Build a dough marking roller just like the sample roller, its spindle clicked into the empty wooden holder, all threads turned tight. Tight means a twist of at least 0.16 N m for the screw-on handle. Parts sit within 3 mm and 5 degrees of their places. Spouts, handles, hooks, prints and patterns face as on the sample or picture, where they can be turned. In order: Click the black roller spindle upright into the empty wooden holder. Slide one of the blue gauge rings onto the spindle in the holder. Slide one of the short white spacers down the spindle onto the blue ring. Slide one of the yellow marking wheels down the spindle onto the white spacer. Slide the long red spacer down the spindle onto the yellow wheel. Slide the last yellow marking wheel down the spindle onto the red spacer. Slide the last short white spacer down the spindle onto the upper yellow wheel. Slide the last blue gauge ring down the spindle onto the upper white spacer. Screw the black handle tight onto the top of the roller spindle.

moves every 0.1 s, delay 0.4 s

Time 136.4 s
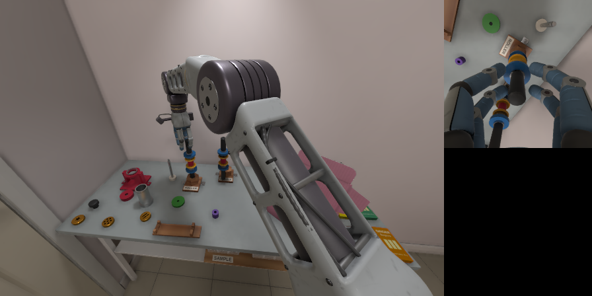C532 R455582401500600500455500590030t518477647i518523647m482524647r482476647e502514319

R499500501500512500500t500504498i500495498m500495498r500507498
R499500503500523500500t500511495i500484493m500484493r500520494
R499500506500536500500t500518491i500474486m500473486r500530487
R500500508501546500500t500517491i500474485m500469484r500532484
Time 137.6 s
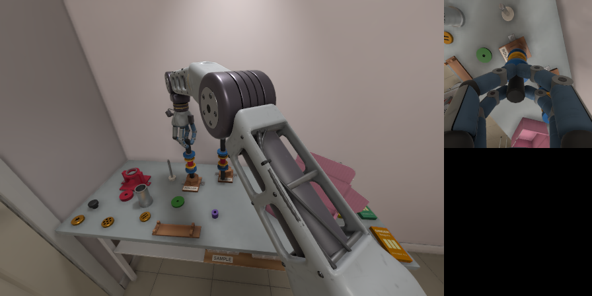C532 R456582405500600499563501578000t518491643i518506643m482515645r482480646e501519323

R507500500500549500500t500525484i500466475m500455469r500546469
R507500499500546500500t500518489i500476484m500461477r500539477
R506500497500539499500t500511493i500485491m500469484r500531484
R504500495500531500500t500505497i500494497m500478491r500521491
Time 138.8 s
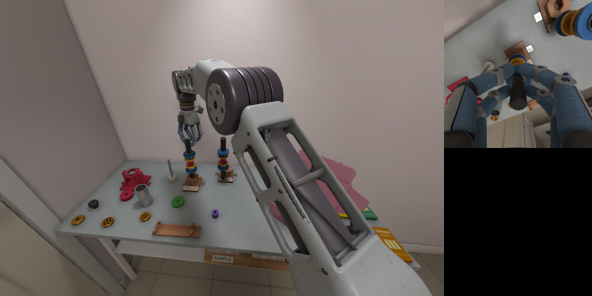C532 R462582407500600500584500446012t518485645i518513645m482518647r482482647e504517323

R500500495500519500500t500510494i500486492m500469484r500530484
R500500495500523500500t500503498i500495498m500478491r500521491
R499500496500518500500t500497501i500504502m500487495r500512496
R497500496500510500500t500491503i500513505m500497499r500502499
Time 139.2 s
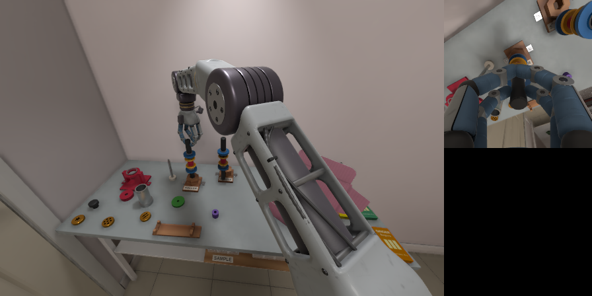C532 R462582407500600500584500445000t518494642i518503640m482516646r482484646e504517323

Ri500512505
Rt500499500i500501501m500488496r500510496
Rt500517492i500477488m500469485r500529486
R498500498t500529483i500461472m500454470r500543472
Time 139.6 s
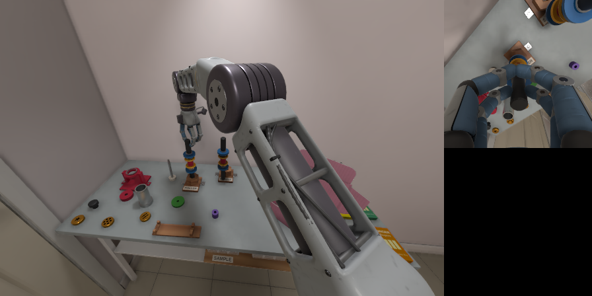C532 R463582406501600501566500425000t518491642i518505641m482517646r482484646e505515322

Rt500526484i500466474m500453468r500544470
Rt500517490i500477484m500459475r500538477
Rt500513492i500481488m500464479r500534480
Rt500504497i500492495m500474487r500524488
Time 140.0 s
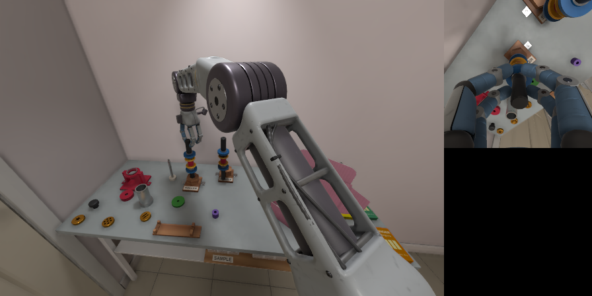C532 R463582406501600501565500424000t518493641i518504641m482518646r482484645e505515321

R497499499499496501500t500489503i500511504m500492497r500506498
R496499499499488501500t500479505i500524507m500505500r500493501
R495500500500477500500t500480505i500524507m500506500r500492501
R493500501500461500500t500488502i500517504m500506500r500492501
R492500504500448500500t500497501i500506501
R491500503500442501500t500501500i500501500m500501500r500499500
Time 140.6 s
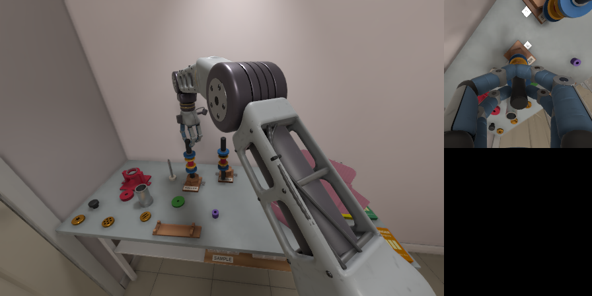C532 R463582406500600500567500426002t518489642i518506641m482518646r482483646e505515322

R491500501500441501500t500502500i500499500
R492500499500441500500t500502500i500498500
R492500497500441500500
R492500495499441500500t500501500
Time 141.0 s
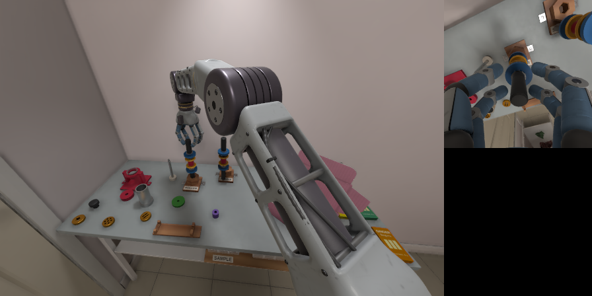C532 R461582407500600501594500466038t518473646i518527647m482524646r482476647e504517323

R493500494499441501500t500501500i500499500
R495501493500441501500
R497499492500441501500i500499500
R499499491500441500500t500501500i500499500
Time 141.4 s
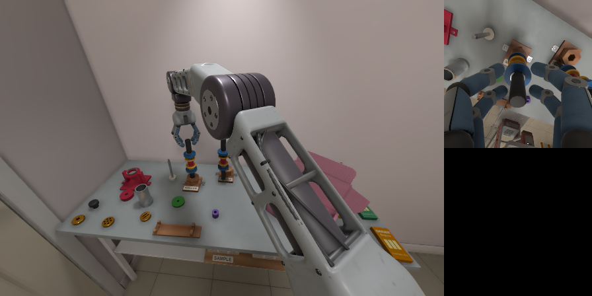C532 R457582406500600501583500556035t518475646i518525647m482524646r482476646e501519323

R500500492500444500500
R501500493500455500500
R501500495500468500500
R501500497500483500500
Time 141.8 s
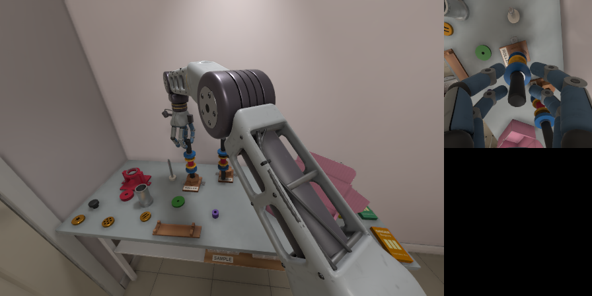C532 R455582403499600500514500599033t518476646i518524647m482524646r482476646e501517321

hold
hold
hold
R500500500499501500500t500501500i500498500m500499500r500502500
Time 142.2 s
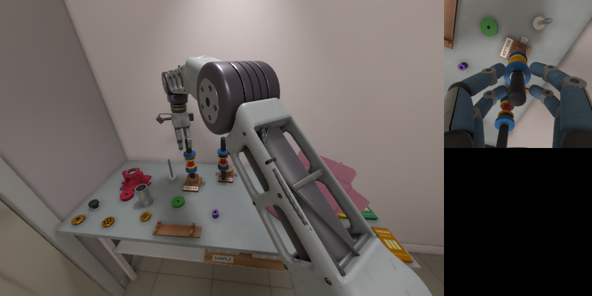C532 R455582401500600500457500590032t518476646i518524647m482524646r482476646e502514319

R500499501499502500500t500505500i500495500m500495500r500505500
Rt500508500i500495500m500492500r500508500
Rt500504500i500495500m500496500r500505500
Rt500504500i500495500m500496500r500499500
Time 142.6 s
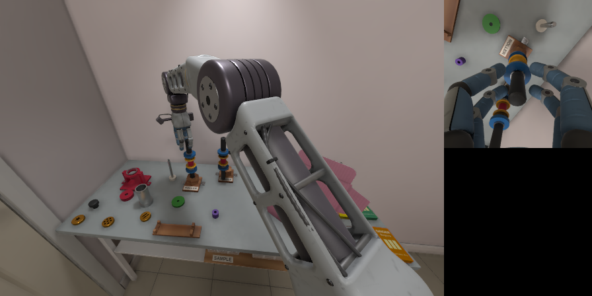C532 R455582401500600500456500590031t518476646i518524647m482524646r482476646e502514319

R499500500501502500500t500503500i500495500m500499500
R499500502501511500500t500508497i500489496m500488496r500514495
R499500503500523500500t500518492i500474487m500472487r500532486
R499501506500537500500t500527484i500462474m500458474r500545473
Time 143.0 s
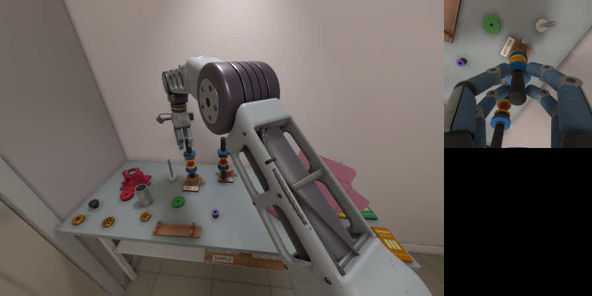C532 R455582401500600499457501590019t518483646i518518647m482519646r482479647e502515319

R499500507500546500500t500524485i500466475m500456470r500547469
R500500508500551500500t500516490i500477485m500463477r500540477
R499499508500553500500t500509495i500486492m500472485r500532484
R499499508501553500500t500502498i500495497m500482491r500524490
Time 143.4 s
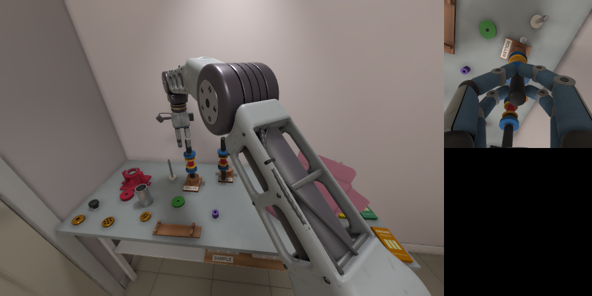C532 R455582402500600500486500599000t518493642i518504641m482516646r482481646e501516320

R499499509501553500500t500495501i500505501m500492497r500514495
R499499509502553500500t500490503i500513505m500502501r500504499
R499499510502554500500
R502500508502554500500t500499500i500502500m500492497r500513495
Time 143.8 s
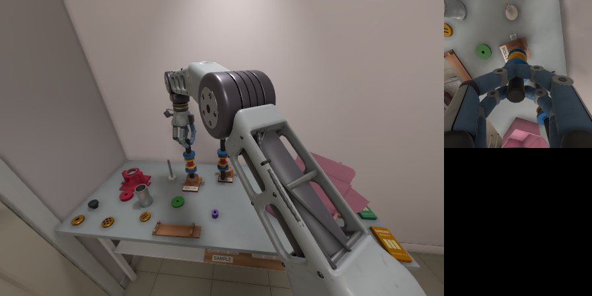C532 R457582404500600499555501584000t518493642i518503641m482512644r482482646e501518323

R506501504501553500500t500517492i500478488m500470485r500531485
R507500501501549500500t500529483i500462473m500455471r500545471
R507501500500546500500t500525485i500466476m500454469r500545469
R505500498500539500500t500518489i500476484m500457473r500542473
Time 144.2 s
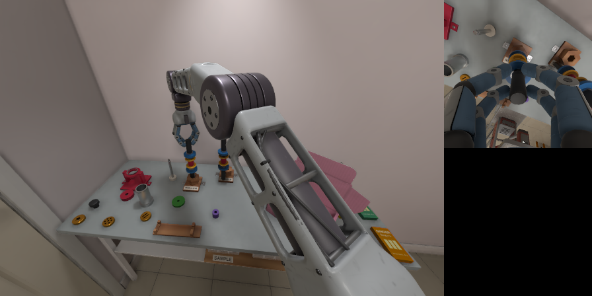C532 R458582407500600500597500524014t518484645i518514645m482518646r482481646e502519323

R504500497500531500500t500511493i500485491m500465480r500534481
R501500496500518500500t500505497i500493497m500474488r500526488
R499500496499508500500t500498500i500502501m500483493r500516493
Rt500492503i500511505m500493498r500506498
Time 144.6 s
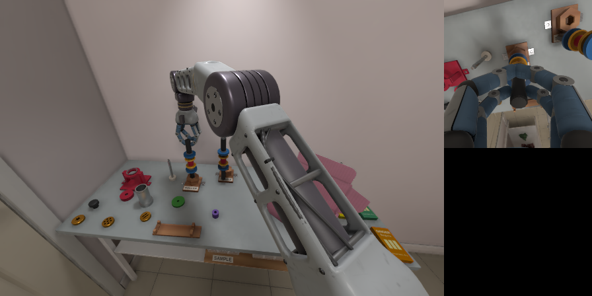C532 R461582407500600501592500461000t518493641i518503639m482516645r482484645e504518323

Rt500489504i500515506m500498500r500502500
Rt500492503i500512504m500497499
Rt500509497i500489495m500479491r500521492
R498501497500500500500t500525488i500468481m500462478r500537479
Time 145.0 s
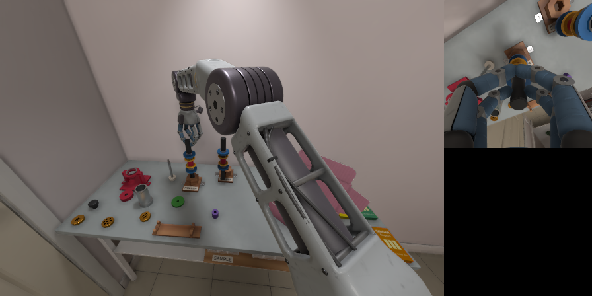C532 R462582407500600501584500446000t518490642i518505641m482516646r482484646e504517323

R499501497500509500500t500530482i500460472m500454468r500545469
R500500495500521500500t500519487i500473481m500455470r500543470
R501500495500523500500t500513492i500482489m500463478r500536478
R499500496500517500500t500506496i500491495m500471485r500528486
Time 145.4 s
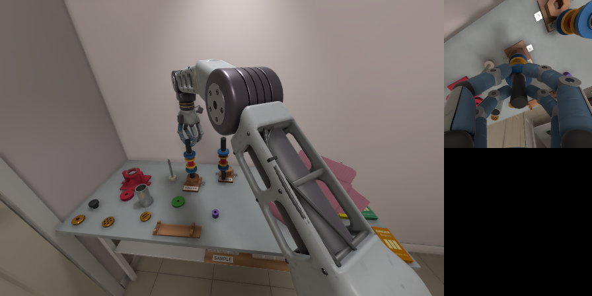C532 R462582407500600501584500446000t518493641i518504640m482517646r482484646e504517323

R497500496499509500500t500499500i500499500m500480492r500518492
Rt500493502i500509504m500490496r500509497
Rt500488504i500516506m500497499r500501500
Rt500492503i500512505m500495498r500504499
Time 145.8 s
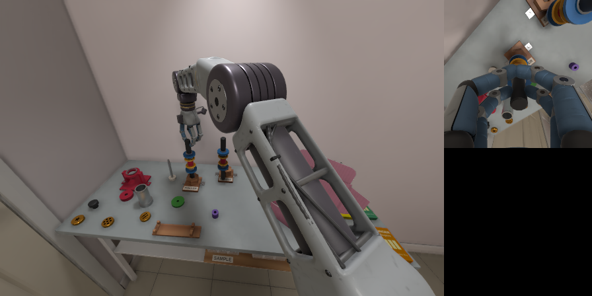C532 R463582407501600501567500426000t518493641i518503639m482516646r482485645e505515322

Rt500509496i500488494m500475489r500523489
Rt500526486i500466479m500459475r500539476
Rt500529483i500462473m500454469r500544470
Rt500519488i500473480m500455470r500542471
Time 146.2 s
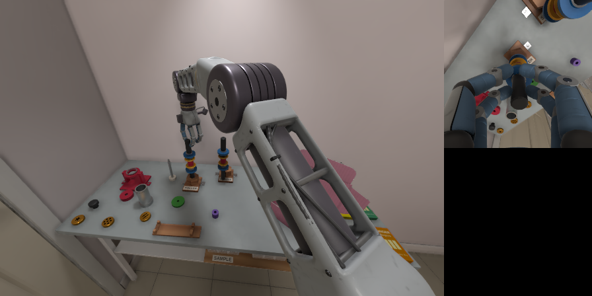C532 R463582406501600500565500424017t518483644i518515644m482519646r482484646e505515322

R497499498500498501500t500510494i500484490m500464480r500533481
R496499498500496501500t500493502i500506503m500486494r500511495
R496499499500489500500t500480506i500523508m500504501r500493501
R494500500500479500500t500480506i500525509m500506501r500491502
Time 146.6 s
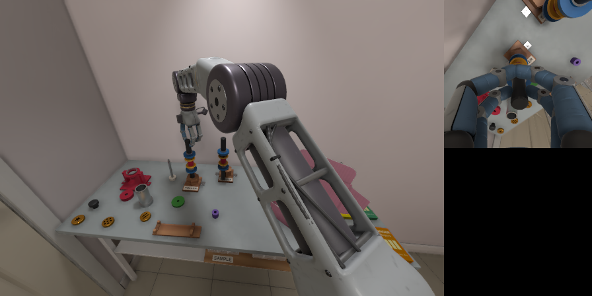C532 R463582406501600500564500424000t518493640i518503638m482517646r482485645e505515322

R492500501500463501500t500486504i500520506m500506501r500491501
R492500503500449501500t500496501i500508502m500505500r500494501
R492500502500442500500m500502500r500498500
R491501501500441500500t500501500i500499500m500499500
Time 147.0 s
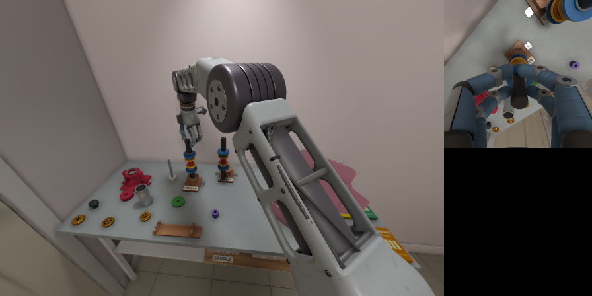C532 R462582406500600501575500434025t518478645i518518645m482521646r482481646e505516322

R491500499500441500500t500502500m500499500r500501500
R492500497499441500500m500499500
R493499495499441500500i500499500
R494500494500441501500i500499500
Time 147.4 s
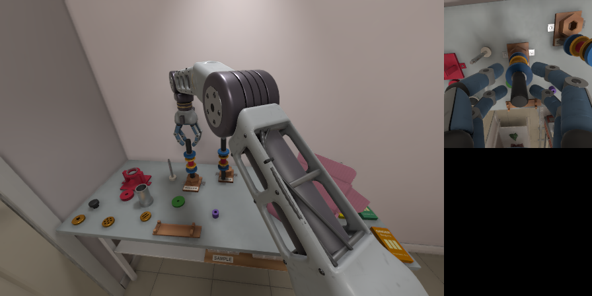C532 R459582407500600501600500505037t518473646i518526647m482525647r482475647e503519323

R495500493500441501500
R496500492500441500500i500499500
R498500492500441500500t500501501i500499500
R500499491499443500500
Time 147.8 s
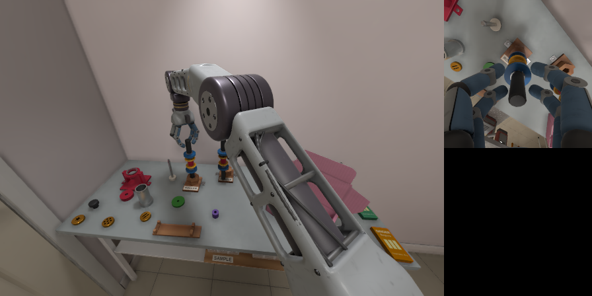C532 R456582405500600500563500578034t518475646i518525647m482524647r482476647e501519323

R501500493499453500500t500501500
R501501495500466501500
R501500497500482501500
hold
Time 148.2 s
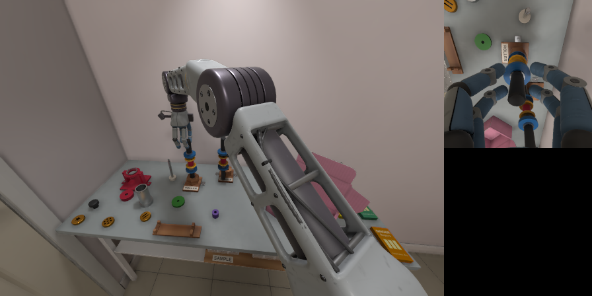C532 R455582402500600500485500599033t518476647i518524647m482524647r482476647e501516320

R500500500
R500500500500500500500
hold
R500500500t500501500i500497500m500498500r500502500
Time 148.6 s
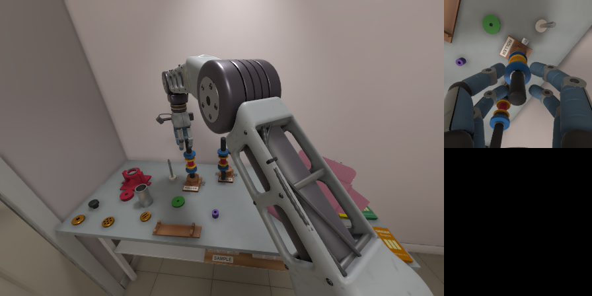C532 R455582401500600500455500589032t518476646i518524647m482524647r482476647e502514319

R500500501500501499500t500505500i500494500m500495500r500505500
R500500501500502499500t500508500m500495500
Rt500504500i500494500m500495500r500505500
Rt500505500i500494500m500495500r500500499
Rt500503500m500495500r500499500
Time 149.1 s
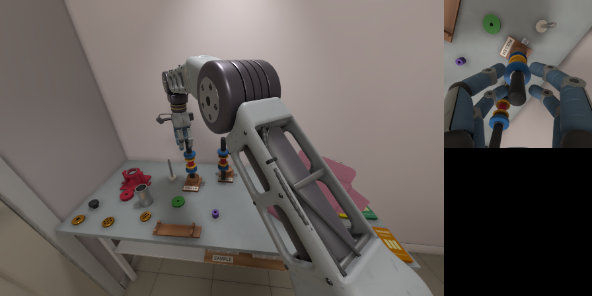C532 R455582401500600500455500590029t518478646i518522647m482522647r482478647e502515319

R500500500501502500500t500508497i500489495m500489495r500513495
R499500502501512500500t500518491i500474485m500473486r500531486
R499500503500523500500t500527484i500462474m500460474r500544474
R499500506500536500500i500470479m500460474r500543474
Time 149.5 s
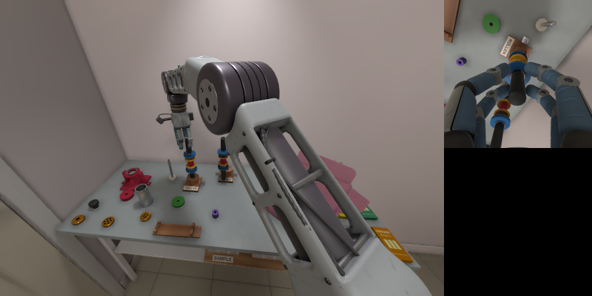C532 R455582401500600500457501590015t518484646i518515647m482517647r482478647e501515319

R499499507500546500500t500514492i500480488m500467481r500536481
R499499508500552500500t500507496i500490495m500476488r500527488
R499499508500553500500t500500499i500499499m500486494r500518493
R498499508501553500500t500493502i500508503m500497499r500508498
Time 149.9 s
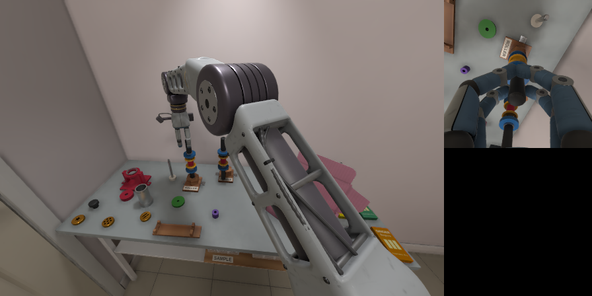C532 R455582402500600500485500599000t518493642i518503640m482515645r482481646e501516320

R498499509502553500500t500491503i500512504m500502501r500505499
R501500508501553500500i500510504
R505501506500553500500t500508496i500489495m500480492r500523491
R507501504500553500500t500524487i500469481m500462478r500539478
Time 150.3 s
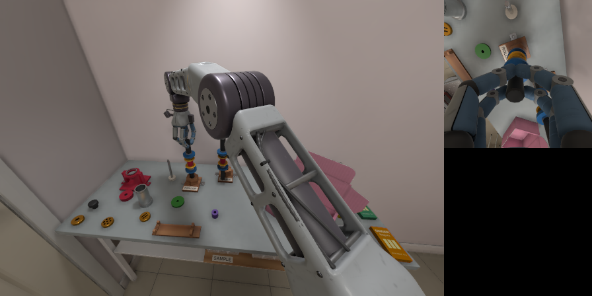C532 R456582405501600499555501584000t518490643i518504641m482514645r482480646e501519323

R508500502501552500500t500530482i500461472m500454469r500546469
R508500500500550499500t500519488i500474481m500458472r500542472
R507500497500546499500t500512493i500483489m500465481r500535481
R505500495499539500500t500506497i500491496m500475488r500526488
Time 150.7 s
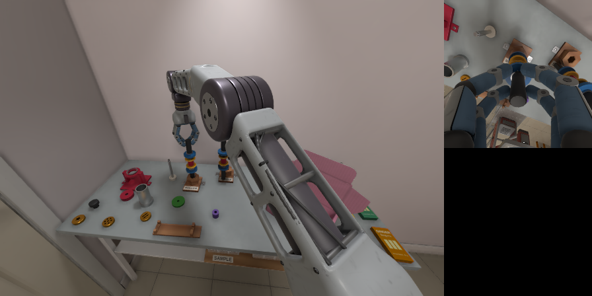C532 R458582407500600499597500524000t518492642i518503640m482517646r482482646e502520324

R503499493500531500500t500499500i500501500m500485494r500516494
R500499493499519500500t500492503i500510504m500495499r500505499
Rt500490503i500514505m500500501r500501500
Ri500512505m500499500r500501500
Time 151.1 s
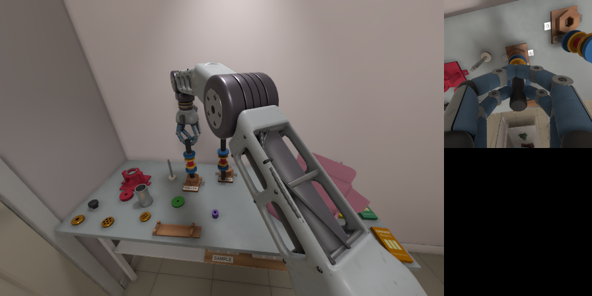C532 R461582408500600501592500461000t518492642i518503640m482514645r482485645e504518324

Rt500508496i500489495m500481491r500519492
R497501497t500524487i500468480m500462477r500537478
Rt500530482i500460471m500454468r500544469
Rt500520488i500472479r500543470
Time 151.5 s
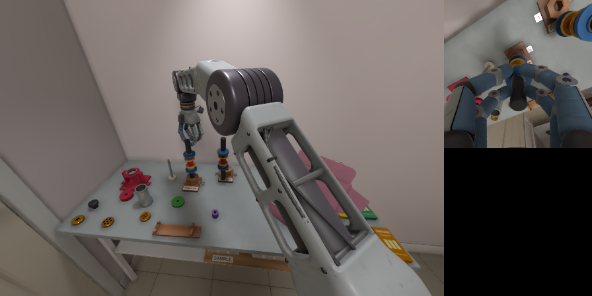C532 R462582407500600500584500446015t518483645i518514645m482518647r482483646e505517323

Rt500513493i500481488m500462478r500536479
Rt500507496i500489494m500470485r500528486
Rt500500499i500498500m500479491r500519492
Rt500494503i500507504m500488496r500510497
Rt500489504i500515506m500496499r500502500
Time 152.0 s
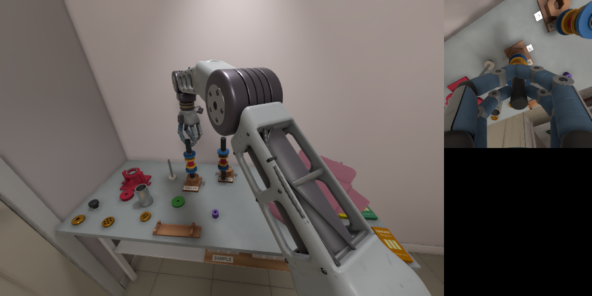C532 R462582407500600500584500446000t518493641i518503639m482517646r482484645e504517323

Rm500496499
Rt500508496i500490494m500476489r500522490
Rt500525487i500468479m500460476r500538477
Rt500530483i500461472m500454469r500544470
Rt500520488i500473480
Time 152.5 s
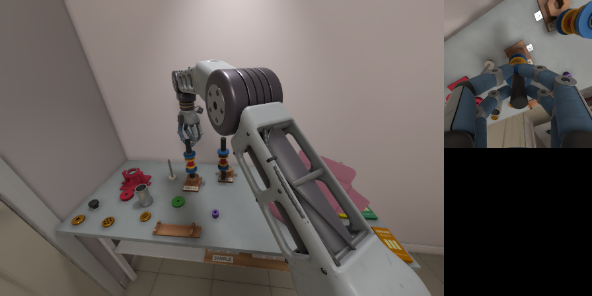C532 R462582407500600500584500446015t518483644i518514645m482519646r482483646e504517323

Rt500513493i500481489m500462478r500536479
Rt500506497i500490495m500470485r500528486
Rt500500499i500498500m500478491r500519492
Rt500493503i500507504m500488496r500510497
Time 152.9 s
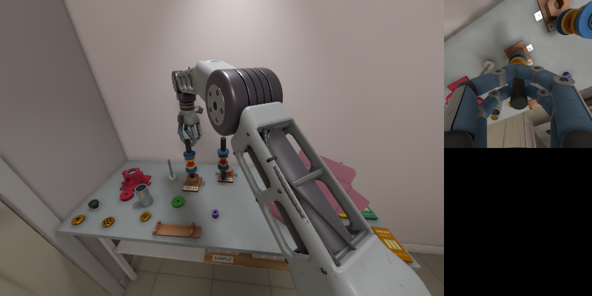C532 R462582407500600500584500446000t518493641i518503639m482517646r482484645e504517323

Rt500488504i500515506m500496499r500502500
hold
Rt500508496i500490494m500476489r500522490
Rt500525487i500468479m500460476r500538477
Rt500530482i500461471m500454468r500544469
Rt500519489i500475483m500456471r500542472
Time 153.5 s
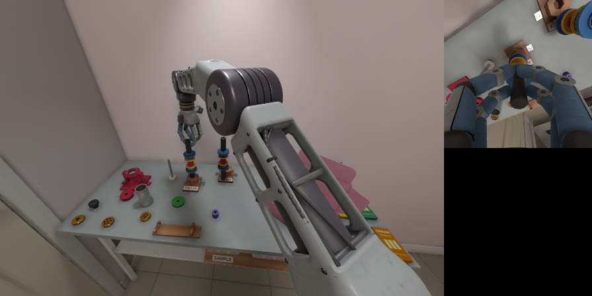C532 R462582407500600500584500446012t518484644i518511644m482518646r482483646e504517323

Rt500512494i500484491m500463479r500535480
Rt500505498i500492497m500471486r500526487
Rt500498501i500500501m500480492r500518493
Rt500492503i500509505m500490497r500508497
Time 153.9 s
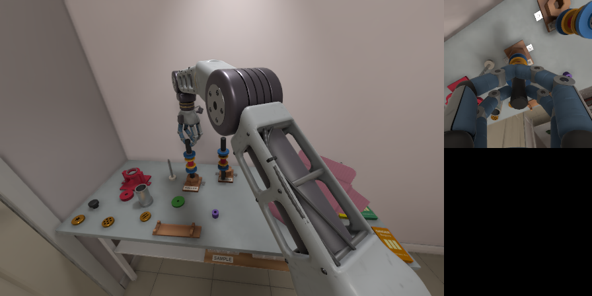C532 R462582407500600500584500446000t518493640i518503638m482517646r482484645e504517323

Rt500488504i500515507m500496499r500502500
Rt500491503
Rt500496502i500507503
Rt500497501i500505501m500498499r500500499
Rt500491501i500511501m500506500r500492500
Rt500485501i500517501m500513500r500486500
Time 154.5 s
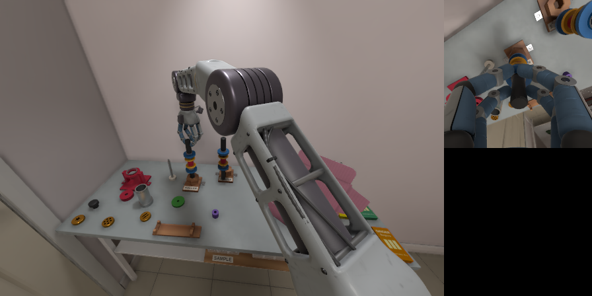C532 R462582407500600500584500446013t518483644i518512644m482518646r482483646e504517323

Rt500487501i500515501m500513500r500486501
Rm500510500
Ri500504500
hold
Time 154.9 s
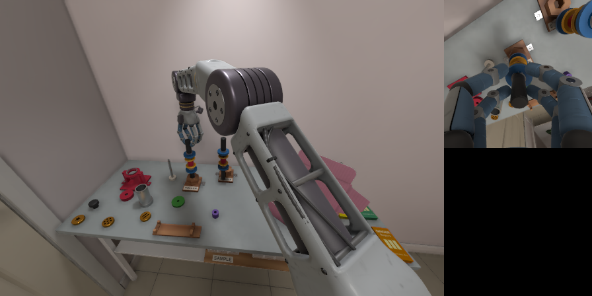C532 R461582407500600500584500446030t518476646i518522646m482522646r482479646e504517323

hold
R500496500t500501500
R500492500i500499500
R501485499500499500500
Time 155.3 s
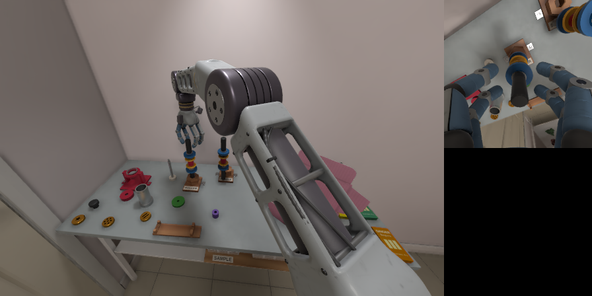C532 R461582407500600500585500447052t518466646i518534647m482533646r482467647e504517323

R501479498501498500500
R504475494501495500500
R506476489501491501500
R510481482503486501500
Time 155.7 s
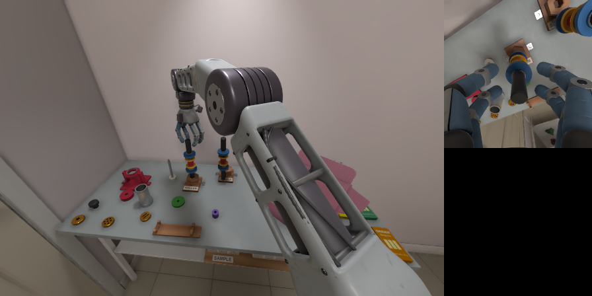C532 R461579406500600500585500447051t518467646i518534647m482533646r482467647e504517323

R512486476504482502500
R514488471506479502500
R516490470507477502500
R516490470508478502500
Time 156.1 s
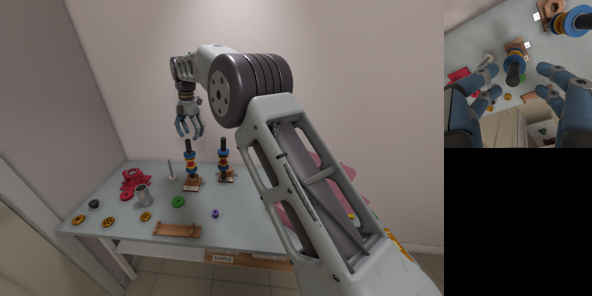C532 R464570402499600502591502458051t518467646i518533647m482533646r482467647e507508317

R514491474508480502500
R511493480507485501500
R507496487504490500500
R503499493502495500500
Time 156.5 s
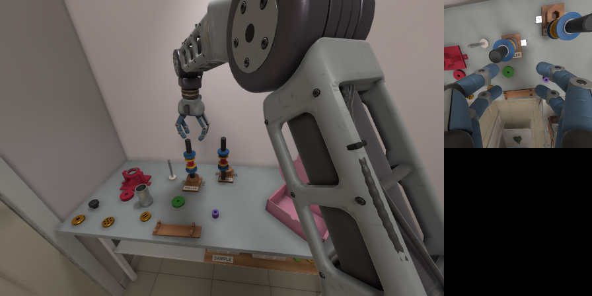C532 R470566390494599511599507488051t518467646i518533647m482533646r482467647e516492300

R501499498
hold
hold
hold
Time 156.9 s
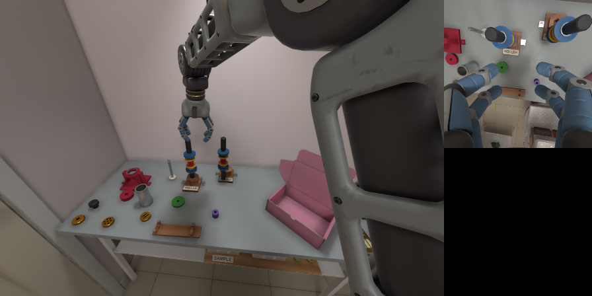C532 R473564384491598517600508505051t518467646i518533647m482533646r482467647e521485291

hold
hold
hold
hold
